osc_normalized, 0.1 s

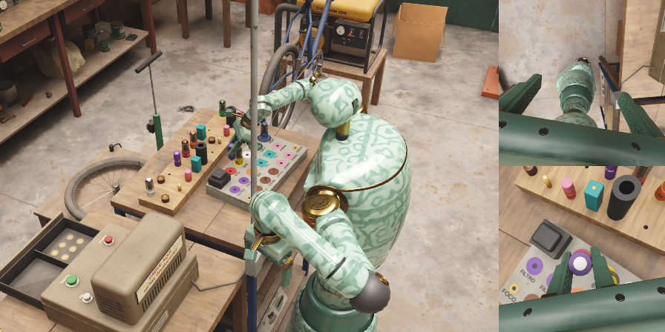R 490 -203 144, 47 28 -84, 52 -85 0, 26. L 152 452 334, 0 -1 -100, 90 -43 0, 110. Base. Camera -83 1302 1390, 24 -73 -64, -95 -31 0

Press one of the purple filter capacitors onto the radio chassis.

[-0.094, 0.074, -0.013, 0.000, 0.003, 0.088, 1.00, 0.000, 0.000, 0.000, 0.000, 0.000, 0.000, -1.00, 0.000, 0.000, 0.000]
